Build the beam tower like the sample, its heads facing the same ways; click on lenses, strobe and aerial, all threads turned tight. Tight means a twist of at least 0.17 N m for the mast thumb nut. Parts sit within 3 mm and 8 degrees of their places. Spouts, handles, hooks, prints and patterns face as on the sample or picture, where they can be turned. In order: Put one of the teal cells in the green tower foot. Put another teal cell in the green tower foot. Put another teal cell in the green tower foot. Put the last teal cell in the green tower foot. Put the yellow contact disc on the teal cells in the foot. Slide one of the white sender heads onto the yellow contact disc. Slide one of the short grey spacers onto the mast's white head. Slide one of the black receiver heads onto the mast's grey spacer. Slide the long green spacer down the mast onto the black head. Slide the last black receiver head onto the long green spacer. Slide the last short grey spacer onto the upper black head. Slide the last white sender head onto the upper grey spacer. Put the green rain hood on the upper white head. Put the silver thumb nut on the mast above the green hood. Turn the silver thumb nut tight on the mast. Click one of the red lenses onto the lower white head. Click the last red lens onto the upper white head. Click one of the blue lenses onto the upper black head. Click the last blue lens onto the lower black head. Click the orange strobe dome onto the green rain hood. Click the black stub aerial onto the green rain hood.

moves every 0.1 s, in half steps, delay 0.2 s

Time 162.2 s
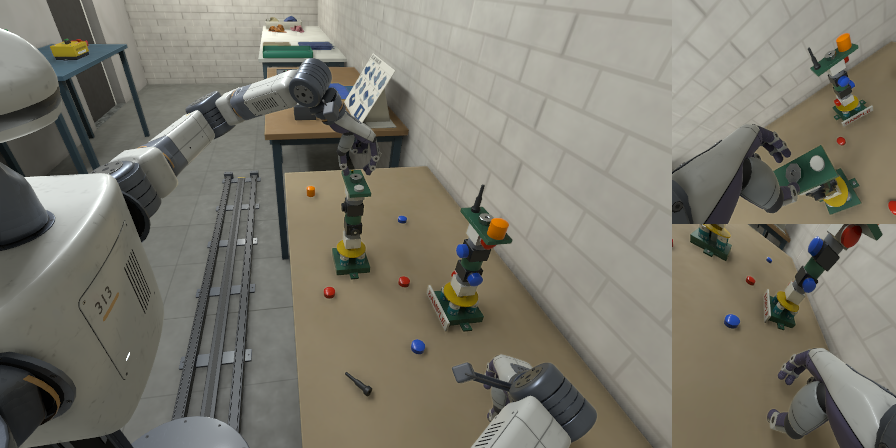C536 R579652330500600500534500594044t515517624i524576625m506576626r490540566l478539560e509600257 L517589434500600500404500471035t515478624i524428625m506428625r490460566l479461559e425571465

L500518500500478500500t499498501i500503501m500503501r500500501l500500501
L500510500
Lt500504501i500503501m500504501
Lt500503500i500506500m500505500
Li500507500m500505500
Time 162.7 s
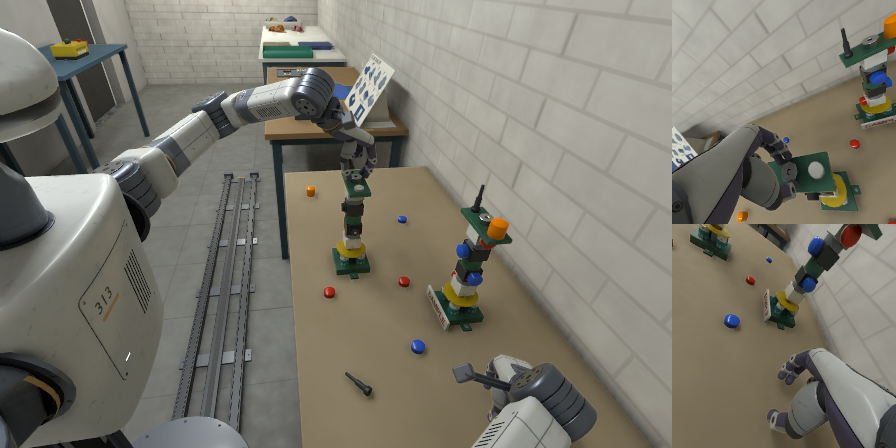C536 R579652330500600500534500594044t515517624i524576625m506576626r490540566l478539560e509600257 L516592433501600500415501448028t515475624i524432626m506432625r490460566l478461560e429571464

Li500507500m500505500
L500498500500504500500i500507500m500505500
L500498500500512500500i500502499m500505500
L499500499500538500500t500498500i500504499m500501500e473500506
L499500499500564500500t501488498i499508497m500504497r500500498l501500498
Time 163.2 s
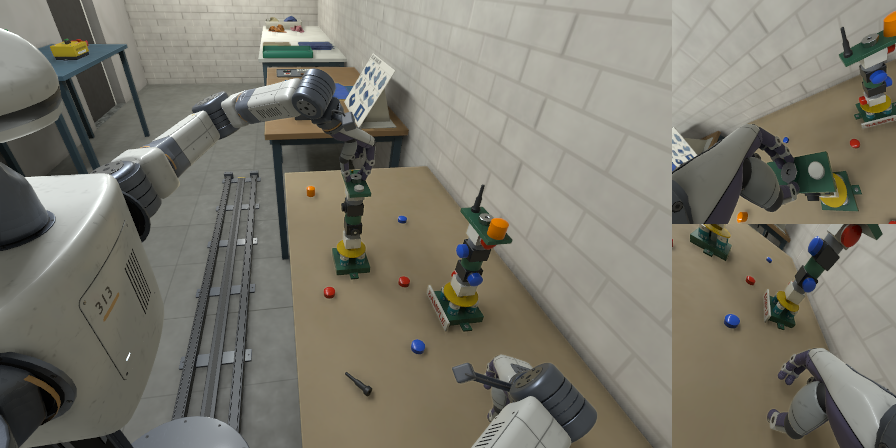C536 R579652330500600500534500594044t515517624i524576625m506576626r490540566l478539560e509600257 L517593434501600500414501449024t515478624i524439627m506439626r490460566l478461560e429571464

L497500497500578500500t502479495i498513496m499508496r500500497
L497500497500582500500t502475492i497516494m499511494l501500497
L499500499500584500500t502478493r500500497
L499498499499584499500m500510495r500500497l500500497
L497498500499582499500i496517494r500500497
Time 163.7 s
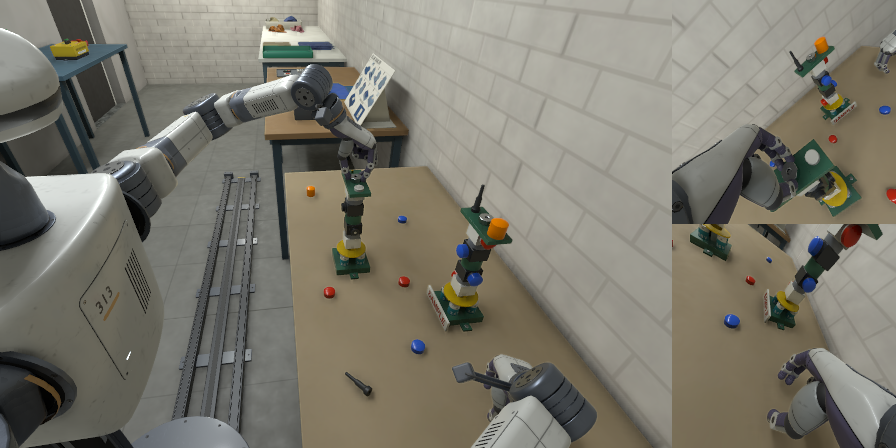C536 R579652330500600500534500594044t515517624i524576625m506576626r490540566l478539560e509600257 L517593434500600500400500498018t515474624i525440626m506441625r490460564l479461558e422573466

L497498500500584500500r500500497l500500498
L497498500500584500500r500500497l500499498e539498492
L496498499500580500500
L496498502500556500500i495518493r500499497l500499498
L496498502500530500500
